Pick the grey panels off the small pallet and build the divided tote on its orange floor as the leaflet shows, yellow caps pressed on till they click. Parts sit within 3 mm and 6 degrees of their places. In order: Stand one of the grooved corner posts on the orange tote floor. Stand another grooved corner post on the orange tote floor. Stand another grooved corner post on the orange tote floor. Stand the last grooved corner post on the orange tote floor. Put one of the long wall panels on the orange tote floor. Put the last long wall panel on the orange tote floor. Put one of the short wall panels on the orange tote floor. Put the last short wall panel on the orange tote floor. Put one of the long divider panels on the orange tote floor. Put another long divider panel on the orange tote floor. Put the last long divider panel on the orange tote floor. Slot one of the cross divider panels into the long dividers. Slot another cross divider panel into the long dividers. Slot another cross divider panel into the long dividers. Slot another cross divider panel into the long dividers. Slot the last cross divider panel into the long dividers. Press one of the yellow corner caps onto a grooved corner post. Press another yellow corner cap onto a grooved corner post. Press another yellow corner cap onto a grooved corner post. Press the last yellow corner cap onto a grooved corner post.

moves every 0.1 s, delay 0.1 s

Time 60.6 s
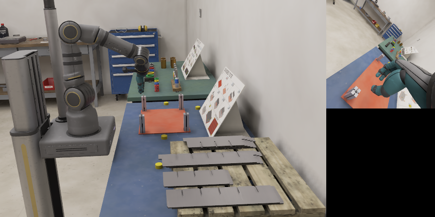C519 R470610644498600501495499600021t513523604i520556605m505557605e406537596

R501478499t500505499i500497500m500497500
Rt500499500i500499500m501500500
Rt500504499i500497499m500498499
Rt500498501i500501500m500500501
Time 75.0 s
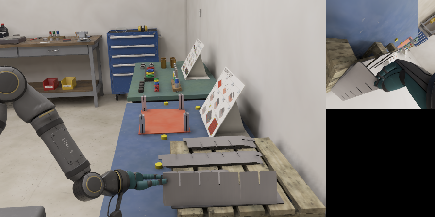C519 R501627456600501504496529596000t512534604i519545605m505545605e410554445

R501498486522499501500e517519510
R501499490514499500500e511514507
hold
R500500497503500500500
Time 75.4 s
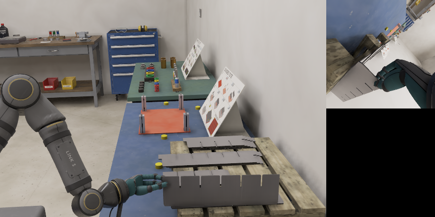C519 R501626452600500504496503600000t512534604i519545605m505545605e416560449

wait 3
Rt501508498i500496499m500496498
Rt501500500i500499500m500499500
Rt500499500i500501500m500501500
Rt500499500i500502500m500502500
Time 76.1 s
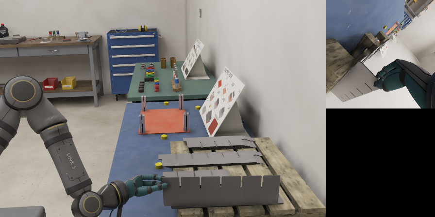C519 R501626451600500504496500600000t512533605i520546606m506545606e416560449

Rt500499500i500503500m500503500
Rt500498500i499503500m500503500
Rt500495500i500504500m500504500
hold
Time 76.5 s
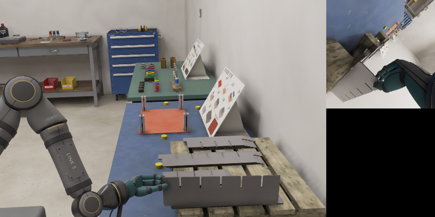C519 R501626451600500504496500600006t512530605i519549606m506549605e416561449

hold
Rm500501500
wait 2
R502499499500500502500
R504499500500501507500
